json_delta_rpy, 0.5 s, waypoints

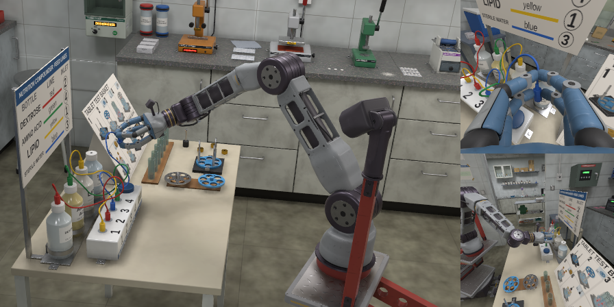R 1056 60 228, 62 72 -32, 78 -60 15, 0, tips 18 -4 146, 18 6 147, -18 13 146, -18 -12 146. Base. Camera -1 1514 1025, 38 -82 -42, -89 -45 7

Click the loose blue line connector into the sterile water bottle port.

{"arm": {"position": {"x": 68.9, "y": 28.9, "z": -6.3}, "rotation": {"roll": 22.0, "pitch": -4.0, "yaw": -13.6}, "thumb": {"thumb_x": -0.2, "thumb_y": 23.8, "thumb_z": -14.8}, "index": {"index_x": 0.0, "index_y": -35.6, "index_z": -24.4}, "middle": {"middle_x": 0.0, "middle_y": -33.5, "middle_z": -19.6}, "ring": {"ring_x": 0.0, "ring_y": 33.2, "ring_z": -19.5}}, "base": {"forward": -0.1, "left": 0.0, "turn_left": 0.0}}
